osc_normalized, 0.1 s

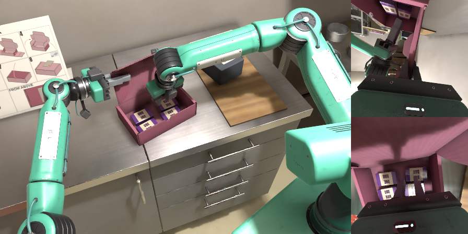R 644 -18 65, 31 -3 -95, -6 -100 2, 23. L 708 69 175, -9 -98 -17, 100 -9 0, 9. Base. Camera 48 333 786, 54 -36 -76, -60 -80 -4

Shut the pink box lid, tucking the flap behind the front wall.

[-0.029, 0.016, 0.092, 0.000, 0.000, 0.000, 0.45, 0.000, 0.000, 0.000, 0.000, 0.000, 0.000, 1.00, 0.000, 0.000, 0.000]
